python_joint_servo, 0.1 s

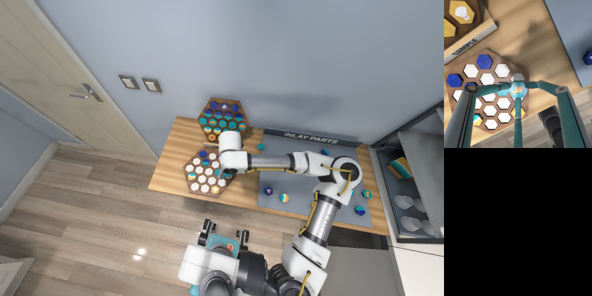R joints 111 20 -85 124 107 -91 -110, 422 63 76, 0 0 -100, -83 -56 0, 35, tips 0 -24 199, 21 13 199, -20 12 199. Torso joints 269. Base. Camera 134 13 876, 46 13 -88, 26 -97 0
arm.servo_j([1.929, 0.349, -1.477, 2.163, 1.859, -1.589, -1.912])
arm.gripper.move(0.035)
arm.move_thumb(0.000, -0.024, 0.199)
arm.move_index(0.021, 0.013, 0.199)
arm.move_middle(-0.020, 0.012, 0.199)
torso.move(0.269)
base.move(0.000, 0.000, 0.000)

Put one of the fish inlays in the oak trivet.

arm.servo_j([1.924, 0.351, -1.480, 2.167, 1.852, -1.585, -1.911])
arm.gripper.move(0.020)
arm.move_thumb(0.000, -0.015, 0.196)
arm.move_index(0.008, 0.005, 0.195)
arm.move_middle(-0.006, 0.004, 0.195)
